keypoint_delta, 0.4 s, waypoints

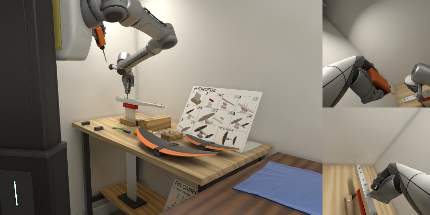R -220 175 1618, 1 100 6, 11 -6 99, 3, tips 17 40 135, 26 60 136, 7 58 135, -11 44 69. L -366 -162 1536, 15 92 37, -54 39 -75, 36, tips 14 -23 134, 25 -74 135, 7 -75 135, -11 -68 131. Base. Camera 391, 0 17 99, 100 0 0

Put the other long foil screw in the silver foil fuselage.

R500503500501500504500501495t501503500i499498499m500499500r500500500 L500499500508494510492506488t502462487i499518494m499514495r500502499 B500500500
